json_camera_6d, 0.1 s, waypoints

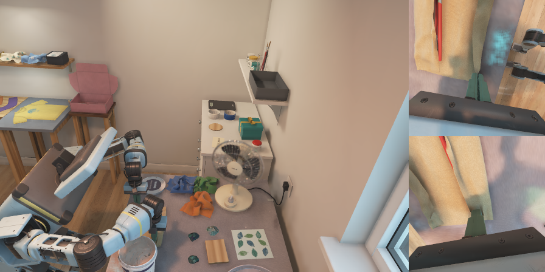R -230 469 1338, -6 86 50, 100 7 1, 0. L -344 351 1502, 0 92 39, -100 -1 4, 2. Base. Camera 1129, 6 -85 -52
{"right": {"position": [-0.230, 0.469, 1.338], "rotation": [0.028, -0.500, 0.866, 0.998, 0.068, 0.007], "gripper": 0.000}, "left": {"position": [-0.344, 0.351, 1.502], "rotation": [-0.038, 0.391, -0.920, -0.999, -0.011, 0.037], "gripper": 0.002}, "base": [0.000, 0.000, 0.000]}

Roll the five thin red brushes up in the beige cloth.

{"right": {"position": [-0.240, 0.475, 1.330], "rotation": [0.029, -0.517, 0.856, 0.998, 0.067, 0.006], "gripper": 0.000}, "left": {"position": [-0.344, 0.350, 1.501], "rotation": [-0.038, 0.391, -0.920, -0.999, -0.011, 0.037], "gripper": 0.003}, "base": [0.000, 0.000, 0.000]}
